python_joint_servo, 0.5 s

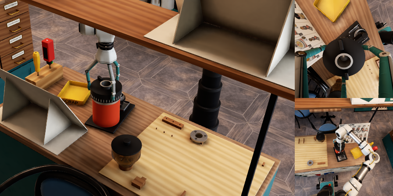R joints 87 54 -82 92 -92 95 97, 541 -256 1015, 0 0 -100, -51 86 0, 126, tips 0 -69 199, 59 36 199, -61 35 199. Torso joints 401. Base. Camera 1653 625 1991, -70 -42 -58, -55 83 6
arm.servo_j([1.518, 0.941, -1.423, 1.598, -1.611, 1.661, 1.691])
arm.gripper.move(0.126)
arm.move_thumb(0.000, -0.069, 0.199)
arm.move_index(0.059, 0.036, 0.199)
arm.move_middle(-0.061, 0.035, 0.199)
torso.move(0.401)
base.move(0.000, 0.000, 0.000)

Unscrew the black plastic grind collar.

arm.servo_j([1.520, 0.933, -1.424, 1.596, -1.614, 1.671, 0.698])
arm.gripper.move(0.111)
arm.move_thumb(0.000, -0.025, 0.196)
arm.move_index(0.004, 0.001, 0.190)
arm.move_middle(-0.003, 0.002, 0.190)
